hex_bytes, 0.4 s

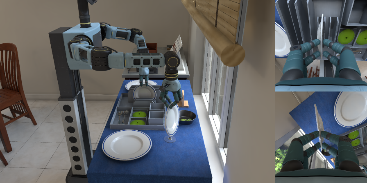R 134 545 1016, 0 100 0, -82 0 57, 0, tips 18 -9 127, 19 5 126, -19 8 127, -19 -6 128. L 19 660 1540, 0 100 4, -10 4 -99, 6, tips 19 12 127, 19 -10 127, -19 -9 127, -19 12 128. Base. Camera 1591, -2 42 91, 100 4 0

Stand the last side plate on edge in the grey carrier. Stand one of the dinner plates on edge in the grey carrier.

61B9CF42B7F77F2384FFF80080080080080F80880080080080080D7F38016E95A8800800800E0180083781E8007AC8218007A882280083281A800800800
